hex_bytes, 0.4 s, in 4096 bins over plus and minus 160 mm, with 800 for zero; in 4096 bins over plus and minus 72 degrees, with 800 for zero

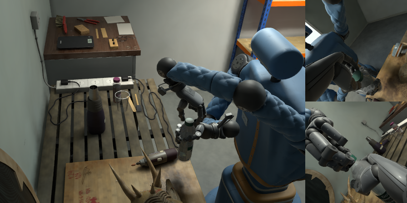R 148 766 855, -65 0 -76, -76 0 65, 10, tips 17 29 121, 25 60 121, 6 50 122, -13 54 118. L 175 708 886, 0 100 0, -97 0 24, 32, tips 11 -23 124, 26 -71 125, 6 -71 125, -13 -41 60. Camera 961, 3 58 81, 100 -5 0

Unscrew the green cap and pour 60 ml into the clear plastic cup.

800800800800800800FFF8008008008008008008008008008008008008007F48038078089FA78383785C8018087A97FF8007A580180180E849
